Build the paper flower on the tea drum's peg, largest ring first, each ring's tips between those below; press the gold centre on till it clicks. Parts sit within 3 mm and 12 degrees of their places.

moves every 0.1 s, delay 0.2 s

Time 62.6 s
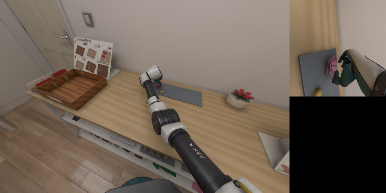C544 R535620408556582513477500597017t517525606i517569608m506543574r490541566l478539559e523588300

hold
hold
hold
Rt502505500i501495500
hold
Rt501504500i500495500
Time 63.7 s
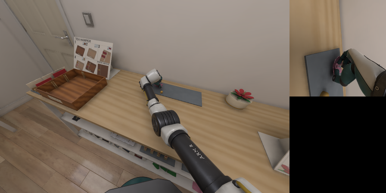C544 R535624408556582514477499597008t517529607i518561608m506543574r490541566l478539559e523590299

Rt500503498i500497498m500500497r500500497l501500497
Rt501504499i501496499
Rm500500497r500500497
Ri501495498m500500497r500500497l500500498
Rm500500497l500500498
Rm500500497r500500497l500500498
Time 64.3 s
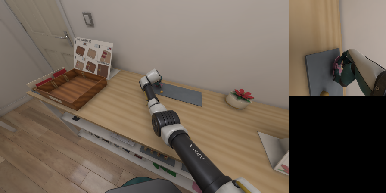C544 R535624408556582514477499597008t517530607i518562608m507544570r490540562l479540556e523590300

R502494498
R506484496500499500500t501503498m500500497r500501498l500501498
R519476492500498500500t500502498m500501498
R534474487500497500500t500501499i501497499m500501499r499501499
R548478482500496500500m500500501r499501501l500500501
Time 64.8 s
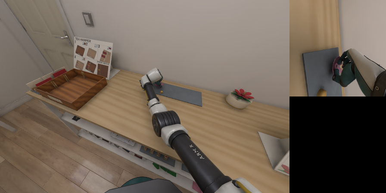C545 R537621407556582514476499597008t518530607i518562608m507544566r490541559l479540553e524591299

R555482480500495500500m500500502
R558484480500494500500i500497499r500500502
R558484480500494500500
R559483480500495500500
R558484479500495500500
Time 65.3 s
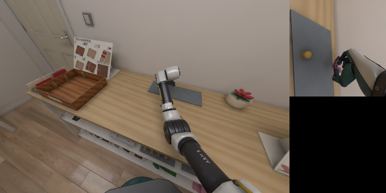C544 R563612398554582520467499594008t518530607i518561608m507544567r490541560l478540554e541603295

R558484479500495500500
R558484479500494500500
R559483480500495500500
R558484480499495500500
R558484480500495500500
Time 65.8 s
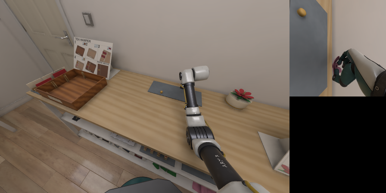C544 R588606390553581524459499591008t518530607i518561608m507544567r490541560l478540554e562605291

R557484479500494500500
R558484479500494500500
R558484479500494500500t499501498m500500501l501500501
R559484479500495500500
R558484479500495500500
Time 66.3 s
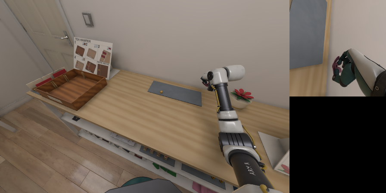C544 R619598380550581529450499587008t518530607i518561608m507544567r490541560l478540554e595596278

R557483480501495500500
R557484480501494500500
R558484479500494500500
R558484479500494500500
R552490481500495500500
